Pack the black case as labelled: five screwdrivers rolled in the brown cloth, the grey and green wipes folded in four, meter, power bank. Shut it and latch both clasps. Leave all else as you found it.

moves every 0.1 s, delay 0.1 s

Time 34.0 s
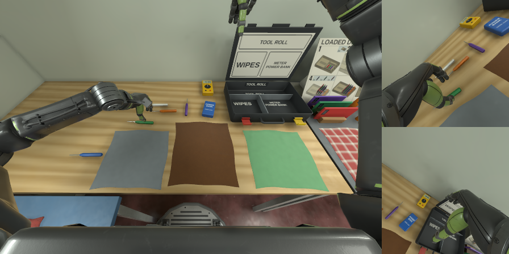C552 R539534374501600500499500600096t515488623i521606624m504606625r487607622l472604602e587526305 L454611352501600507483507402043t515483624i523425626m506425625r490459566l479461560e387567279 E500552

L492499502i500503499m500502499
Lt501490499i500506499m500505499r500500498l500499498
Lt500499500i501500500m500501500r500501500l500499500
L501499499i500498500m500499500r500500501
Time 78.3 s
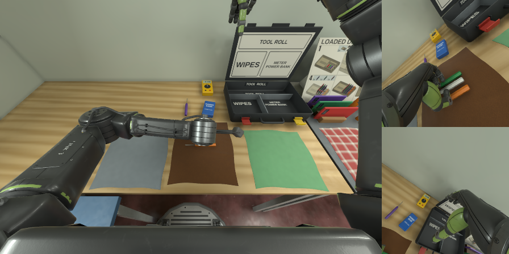C552 R539534374500600500499500600096t515488623i521606624m504606625r487607622l472604602e587526304 L518621328500600502497502400010t517471607i517434608m507457574r490460566l479461560e440578308 E500552

L496488508500508500500
L495493510500513500500t501501500
L494495511500515500500
L494496512500515500500
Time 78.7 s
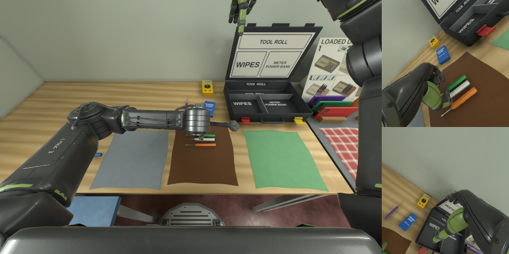C552 R539534374500600500499500600096t515488623i521606624m504606625r487607622l472604602e587526304 L516616332500600502483502401011t517471607i517434608m507457574r490460566l479461560e436574309 E500552

L494498514500515499500
L493498514500515499500e482491497
L493498514500515500500
L493498514501515500500
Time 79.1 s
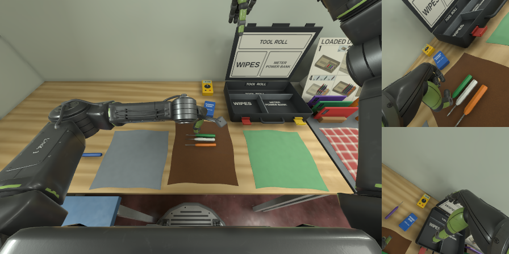C552 R539534373500600500499500600096t515488623i521606624m504606625r487607622l472604602e587526304 L513616338500600501461501408011t518472607i517434608m507457574r490460566l479461560e427571307 E500552

L494498514500515499500
L494498514500515499500i500499500
L493497514500515500500
L493497514500515500500
